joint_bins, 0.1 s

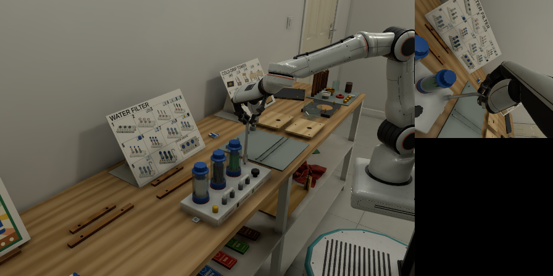R joints -36 10 96 -75 82 35, 604 169 1009, -2 -45 -89, 97 -22 10, 5, tips 20 53 176, 32 79 178, 7 79 178, -14 61 79, -31 59 72. Torso joints 386. Base. Camera 288 1327 1517, 35 -83 -44, -92 -39 0

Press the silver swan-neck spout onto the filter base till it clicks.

128 128 129 128 127 129 0 128 128 128 128 128 128 128 128 128 128 128 128 128 128 128 128 128 128 128
